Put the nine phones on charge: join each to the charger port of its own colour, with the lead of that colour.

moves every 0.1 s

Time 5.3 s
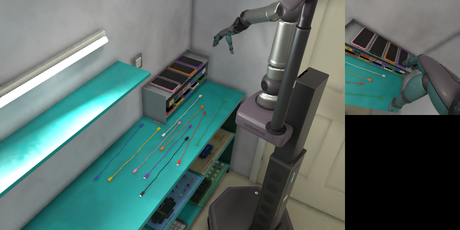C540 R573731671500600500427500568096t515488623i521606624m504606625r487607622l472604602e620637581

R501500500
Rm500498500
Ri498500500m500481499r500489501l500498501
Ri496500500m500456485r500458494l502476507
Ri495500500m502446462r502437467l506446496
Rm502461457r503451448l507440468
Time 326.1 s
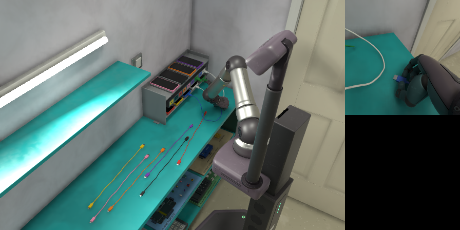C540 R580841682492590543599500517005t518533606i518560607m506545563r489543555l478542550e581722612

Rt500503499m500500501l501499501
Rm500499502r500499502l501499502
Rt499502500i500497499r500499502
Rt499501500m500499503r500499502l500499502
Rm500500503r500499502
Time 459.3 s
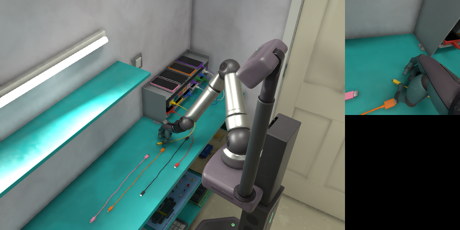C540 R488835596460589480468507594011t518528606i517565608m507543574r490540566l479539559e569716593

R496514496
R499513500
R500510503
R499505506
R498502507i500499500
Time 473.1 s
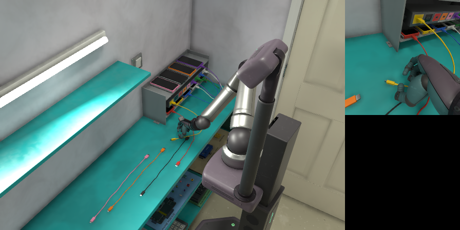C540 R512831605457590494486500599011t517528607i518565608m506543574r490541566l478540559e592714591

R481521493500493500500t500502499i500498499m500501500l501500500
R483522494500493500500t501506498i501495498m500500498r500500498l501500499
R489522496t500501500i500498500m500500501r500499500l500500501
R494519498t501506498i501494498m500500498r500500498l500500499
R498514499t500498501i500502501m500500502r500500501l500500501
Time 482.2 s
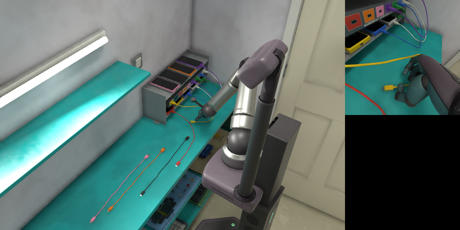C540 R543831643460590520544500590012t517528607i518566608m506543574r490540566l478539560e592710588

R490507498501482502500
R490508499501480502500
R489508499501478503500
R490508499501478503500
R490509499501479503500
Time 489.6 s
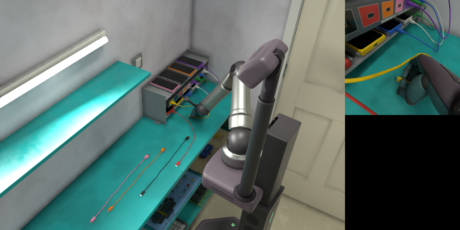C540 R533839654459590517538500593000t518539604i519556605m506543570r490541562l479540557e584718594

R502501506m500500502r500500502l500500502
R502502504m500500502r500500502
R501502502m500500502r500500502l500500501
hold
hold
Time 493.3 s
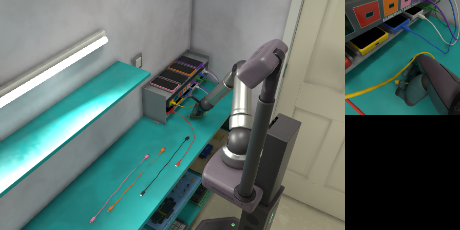C540 R533839655454589499524514596001t519536604i518561608m506543574r490541566l479539560e586717593

R500501497t497495504
R500498497t496494504
Rt496493504
R500499497t497494504
hold
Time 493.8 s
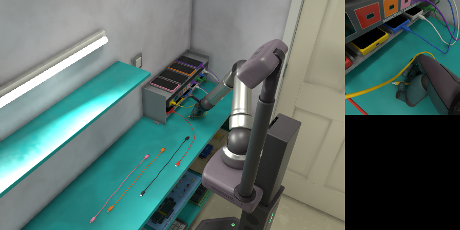C540 R533838655454589499524514596007t516530607i518561608m506543574r490541566l479539560e585716593

Rt499498502
hold
Rt500501499
Rt502503498
R498499498500498500500t502500498i500503500
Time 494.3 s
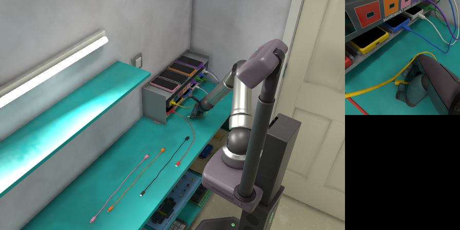C540 R533839655454589499524514596007t516530608i518561608m506543574r490541566l479539560e586716593

R495500496501493500500
R494502494503488499500
R497505492505484499500
R500505492505485499500
R501503493503489500500
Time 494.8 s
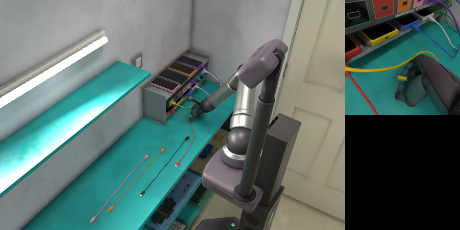C540 R532840652456590495508510599010t517529607i518564608m506543574r490541566l479539560e592720593

R501501494502493500500
R500500494
R500500494t500505500i500495500
hold
Ri500495500
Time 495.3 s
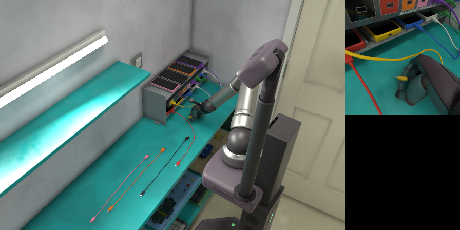C540 R532841651456590494503508600004t517533607i518560608m506543574r490541566l479539560e596722593

R501499498t500502500i501495500
R501497498i501495500
R501492498t500502500i501495500
R500487498t500500499i500499500
R500483499t501503497i501496497m500500499r500500499l500500499
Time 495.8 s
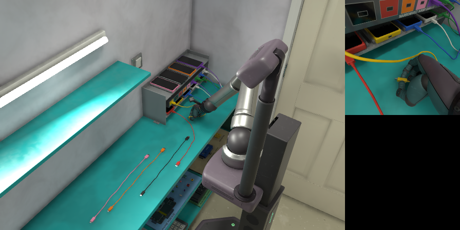C540 R532838650456590494504508600000t517534607i519556608m506543574r490541566l479539560e596720593

R500484499t501510494i502489493m500500497r500500497l500500497
Rt502514492i503486491l501500497
R500494499t501513493i502487492m500500497r500500497
Rt501514493i503487492m500500497r500500497l501501498
Rm500500497l500500498
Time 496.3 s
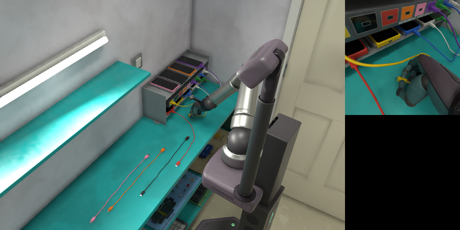C540 R532835650456590494504508600000t518536606i519554608m506543569r490541562l479540556e595717591

Rm500500497r500500497l500500498
Ri503486491m500500497l500500498
Rt502514492m500500497r500501497l500501498
hold
Rm500500497r500501498l500501498
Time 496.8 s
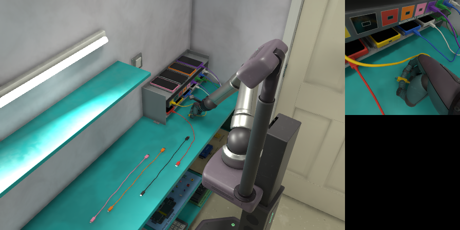C540 R532835650456590494504508600000t518536606i519554608m507543565r490541558l478541553e595717591

hold
Rm500501498r499501498l500501498
hold
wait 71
R507498496498498500500
R513498492496496500500
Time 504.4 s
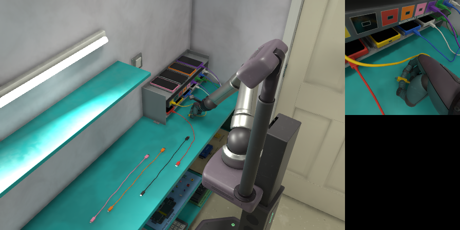C540 R532835650456590493503509600000t518536606i519554609m507544563r490542556l478542551e595717591

R522497489494494500500
R527498487494492500500
R530499489495490500500
R530500491496489500500
R527505496499488500500
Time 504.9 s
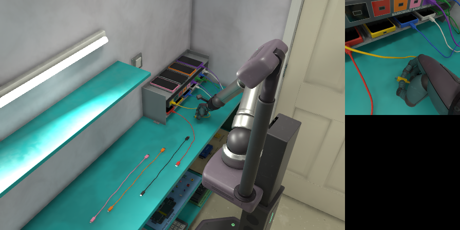C540 R542835646457589482492516598000t518536606i519554609m507544563r490542556l478542551e604716588

R523510501503488501500
R517513503505489501500
R511513504506491501500
R506509503
R503506502
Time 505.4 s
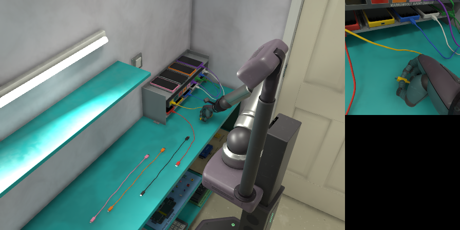C540 R549839647459589481478511597000t518536606i519554609m507544563r490542556l478542551e616725587

R501503500
R501501500
hold
hold
hold
hold
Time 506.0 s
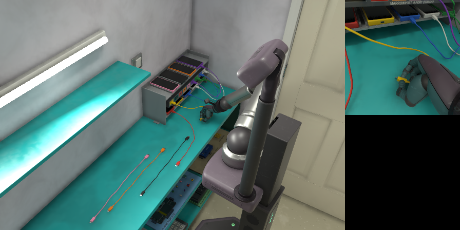C540 R549840647459589481478511597000t518536606i519554608m507544563r490542556l478542551e616726587

hold
R501498499500495500500
R502497500500490500500
R503496500500485501500
R503495500500483501500
R503495500501483501500
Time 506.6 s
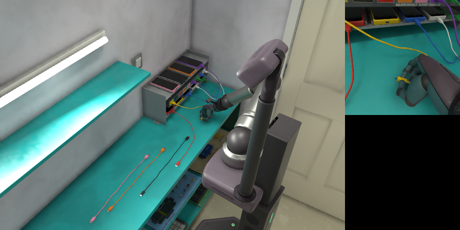C540 R550840647462589476465511593000t518536606i519554609m507544563r490542556l478542551e618728586

R504495500501483500500e502508502
R504498500501483500500
R503500500501483500500
R503503500501483501500
R503503501501483501500
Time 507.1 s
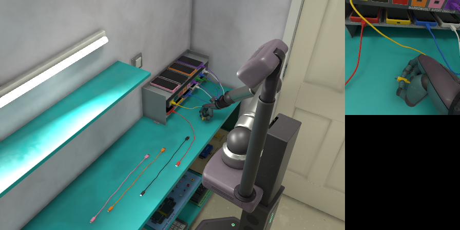C540 R551839647468589468444509583000t518536606i519554609m507544563r490542556l478542551e620732587

R504504500501482501500
R503503501501483500500
R502502500500487500500
R500501500500493500500t501511494i502489493r500501500
R500500499501497501500t501504498i501496498r500501500
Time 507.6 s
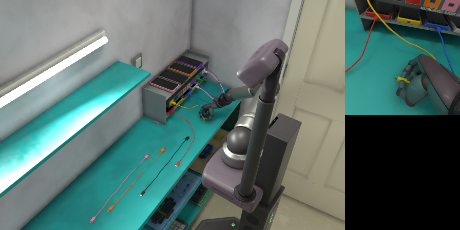C540 R553840648475589463429509570000t518536606i519554608m507544563r490542556l478542551e619737589

R499500499t500499500i500501500r500499500
R498500500503499503500t500496500i499504500r500499500
R497500501503499504500t500494502i499506500
R496500502504498505500t499490501i498512499m500499505r500499504l500498504
R497499503504498504500t500495500i499509499m500498507l500499503
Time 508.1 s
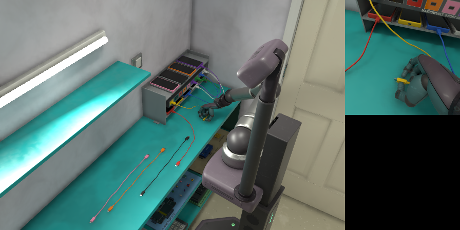C540 R552841648472590466427504569009t518529607i518562608m507544564r490541557l478541552e621740588

R498499501503498503500t500499499i499505499m500499508r500499507l501498505
Rm500500506l501499503
R499499500m500501504r500500504
Rr500500502l500500502
Rr500500502
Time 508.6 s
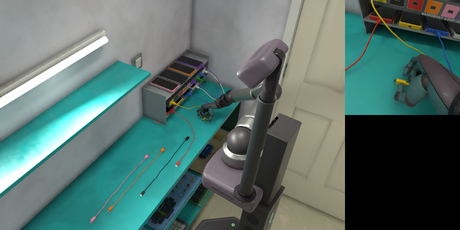C540 R551841649470590467426500567013t518528606i517567607m507543573r490540564l478539557e622742588

Rm500500501l500500502
Rr500500501
Ri500499500l501500501
Rl501500501
hold
R499500498
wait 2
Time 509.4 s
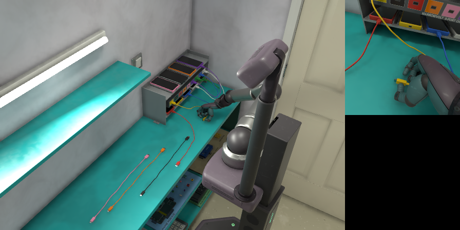C540 R551841649470590467426500567012t518528606i517566607m507543574r490540566l479539559e622742588

hold
hold
R501497498t500502500i500499500
R501495498t500504499i501496499m500500498r500500498l500500498
R500494498t500501500i500499500m499500500r500499500l500499500
R498494500t500503499i500497499m500500499r500500499l500500499
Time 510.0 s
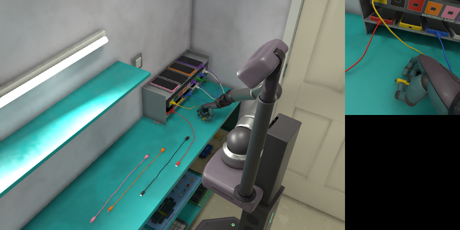C540 R551840649470590467426500567009t518530606i518564607m506543573r490540565l479539559e622741588

R496495502t500499500i500499500m500500501r500500501l500500501
R494496503t500503499i501496499m500500499r500501499l500501500
R493497504t500499500i500500501m500500501r500500501l500500501
R492499504t500503499i500497499m500500499r500500499l500500499
R493500504t500500501i500501501m500500501r500500501l500500501
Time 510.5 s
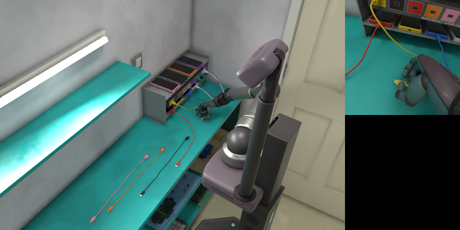C540 R548839650470590467426500567005t518532605i518561607m506543573r490540565l478539559e621741589

R494502504i500501501
hold
hold
R499497499
R500495499
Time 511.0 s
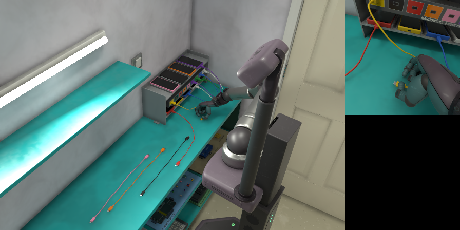C540 R547839651470590467426500567006t518532606i518562608m506543574r490540566l478539560e619742590

R500494499t499499501
hold
hold
hold
hold
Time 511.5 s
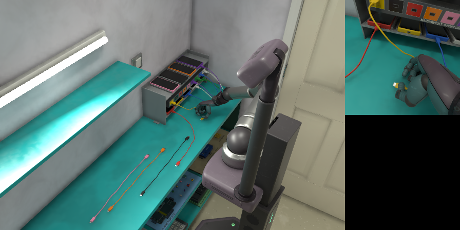C540 R547838651470590467426500567007t517531607i518562608m506543574r490540566l478539560e619741589

R503499497501499501500t500498500i499503500
R506499496502498502500t500496500i499504500
R509499494503498503500
R508500494503498504500
R506503495504499504500
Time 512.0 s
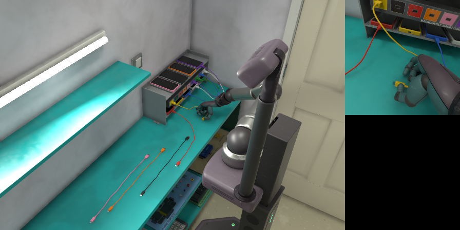C540 R549838650468590469425496566013t517527607i517566608m506543574r490540566l478539560e623742588

R503506496504499504500
R502507497503500503500
R501505498
R500503499
hold
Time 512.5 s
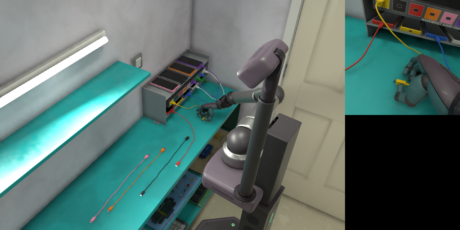C540 R550840649465589472425491565013t517527607i517566608m506543574r490540566l478539560e626746586

hold
hold
hold
R502500497498496498500t500497500i500503500
R504500495497493496500
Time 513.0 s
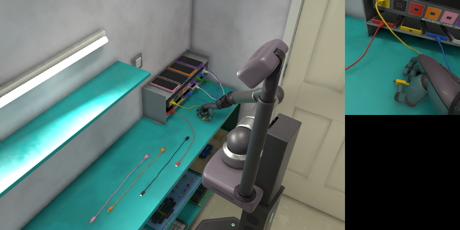C540 R550840649466590471424492564015t517526607i517568608m506543574r490540566l478539560e626746586

R507501493496490494500t499496499
R509501493496491494500
R508500494497493496500t499500500
hold
Rt500501501
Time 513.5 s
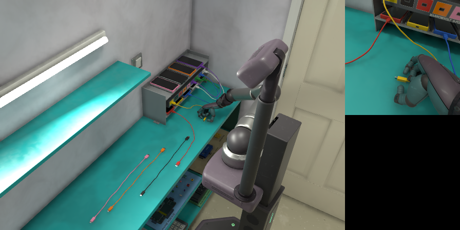C540 R553841647475590464417499556017t516524606i517569608m506543574r490540566l478539560e622744589

hold
hold
hold
hold
Rt501500500
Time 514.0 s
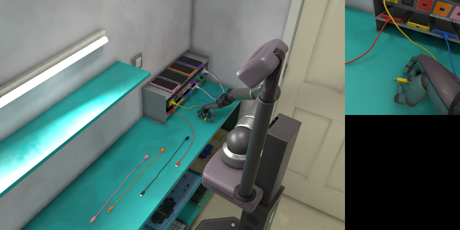C540 R553841647475590464417500556017t517524607i517569608m506543574r490540566l478539560e622744589

hold
hold
hold
hold
hold
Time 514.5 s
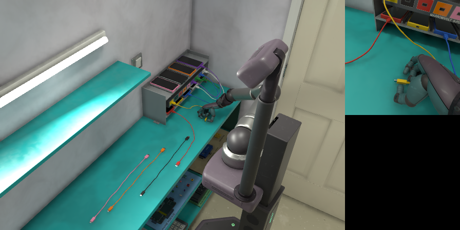C540 R553841647475590464417500556017t517524607i517569608m506543574r490540566l478539560e622744589

hold
hold
hold
R503499497500495500500t500501499i500499499
R506499495500491500500t500504499i501496499m500500499r500500499l501500499
R510499493500486500500t500502499i500498499m500501500l501500500
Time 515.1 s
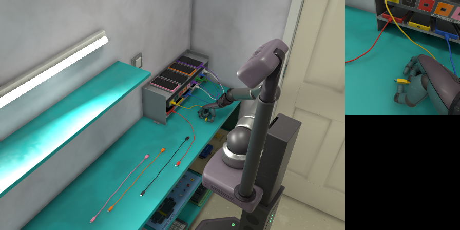C540 R554841646476590463415500553015t517526606i518568607m506543574r490540566l478539560e621745589

R513500493500485500500t500504499i500496499m500500498r500500498l500500498
R515500494500484500500t500499501i500501501m500500501r500500501l500500501
R516500495500484500500i500501501r500500501l500500501
R516499496500484500500
R516499496500485500500
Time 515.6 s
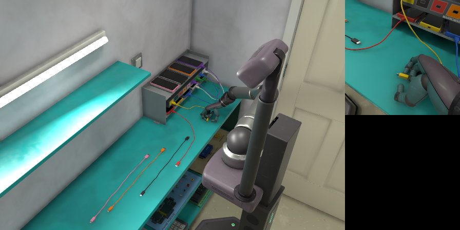C540 R560841644485590459406499534014t518526607i518567608m506543574r490540566l479539560e620748590

R515499497500485500500
R513499497500487500500
R503499499500490500500
R493499499500493500500
R490499500
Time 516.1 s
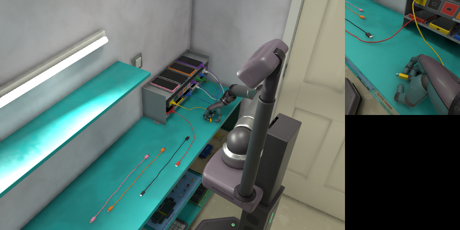C540 R564841644492590457402499518014t518526607i518567608m506543574r490540566l479539560e616750592

hold
R497499499
hold
hold
hold
R498497500500501500500t500501500i500499500
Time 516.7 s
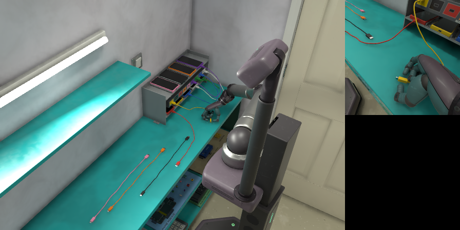C540 R562841644492590456401499516014t518526607i518567608m506543574r490540566l479539560e615751593

R496496501500502500500t500503499i500497499m500500499r500500499l500500499
R493495501t500501500i500499500m500501500r500499500l500499500
R491495501t500503499i500497499m500500499r500500499l500500499
R491495500t499500500i500500501m500500501r500500501l501500500
R490495500t500502499i500497499m500500499r500501500
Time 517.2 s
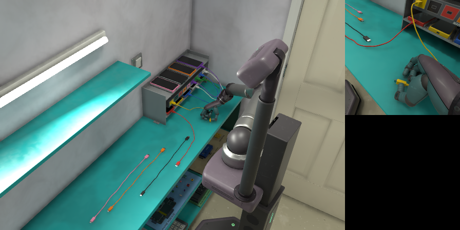C540 R559839645492590456402499518010t517529606i518565607m506543574r490540566l479539559e614750593

R491497499t500500501i500501500m500500501
R491498499
R492500499m500500501
R493501499
R496499499
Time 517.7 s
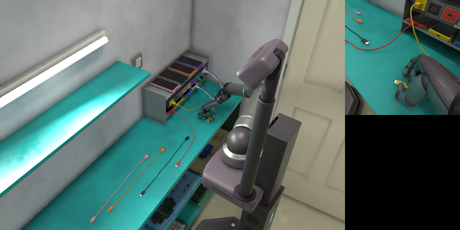C540 R556839645492590456402499518011t518529607i518565607m506543574r490541566l479539559e613749594

R500496499t500498499i500501500
R507496499
R513497499
R513501499
R510505498
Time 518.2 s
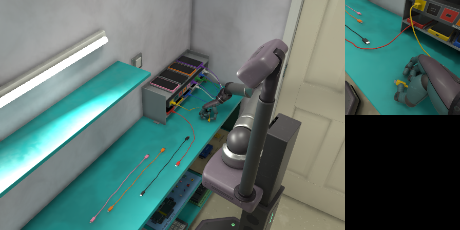C540 R558838645492590457402499518013t518527606i518566607m506543574r490541566l479539559e614749593

R505508498
R503508499
hold
hold
hold
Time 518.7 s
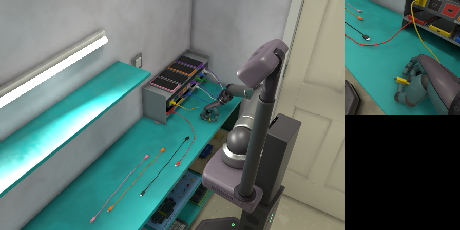C540 R559841645492590457402499518013t518527606i518566607m506543574r490541566l479539559e614751594

hold
hold
hold
hold
R502499498500502496500t500502500i500498500
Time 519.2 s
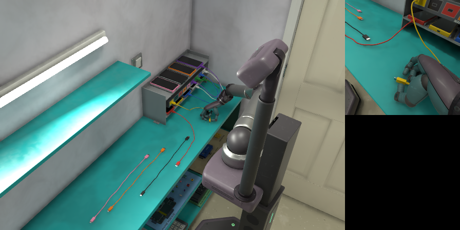C540 R559841645492590457402499518013t518527606i518566607m506543574r490541566l479539559e614751594

R504498498499504493500t500503500i500497499m500500499
R504498498499504492500t500502500i500499500m499500500
R503498499499502494500t500504499i501496499m500500499r500500499l500500499
Rt501509497i502491497m500500497r500500497l500500497
R500499499500500498500t500498501i500500501m500500501r500500501l500500501
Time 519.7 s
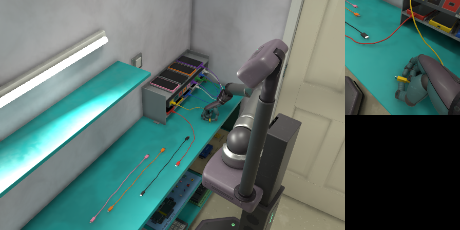C540 R561841645497589455403507521004t518533605i519561606m506543573r490541565l479539558e613747594

Rt500496502i499504502
Rt499500502i499497502m500500502r500500502l500500502
Ri500496501
Rt500504500i501495500
Rt500504500i501495500
